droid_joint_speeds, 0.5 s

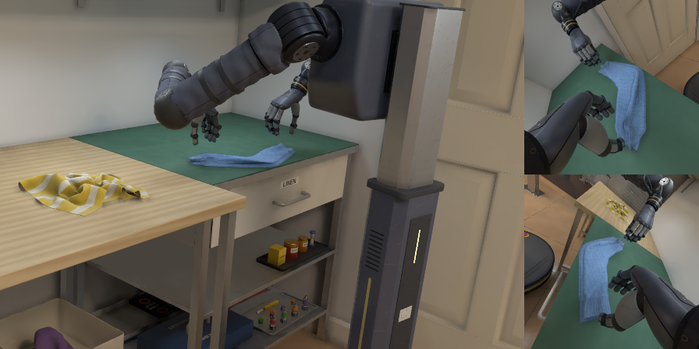R joints 36 33 -26 80 79 -89 -69, 535 -222 873, -1 3 -100, 4 100 3, 50, tips 15 14 125, 21 79 126, 4 79 125, -13 80 122, -28 82 109. L joints 43 31 -47 86 78 -73 -49, 531 99 873, 0 -3 -100, -10 99 -2, 50, tips 15 -14 125, 21 -80 125, 4 -79 125, -13 -80 121, -27 -82 109. Torso joints 731. Base. Camera -977 1244 1336, 71 -65 -28, -65 -75 9

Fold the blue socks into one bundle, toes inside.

[0.31, -0.13, -0.25, -0.42, 0.11, -0.49, -0.85, 0.48, 0.000, 0.000, 0.000, 0.000, 0.000, 0.000, 0.000, 0.000, 0.000, 0.000, 0.000, 0.000, 0.000, 0.000, 0.000, 0.26, -0.20, -0.12, -0.49, 0.31, -0.55, -1.00, 0.48, 0.000, 0.000, 0.000, 0.000, 0.000, 0.000, 0.000, 0.000, 0.000, 0.000, 0.000, 0.000, 0.000, 0.000, 0.000, 0.000, 0.000, 0.000, 0.000]
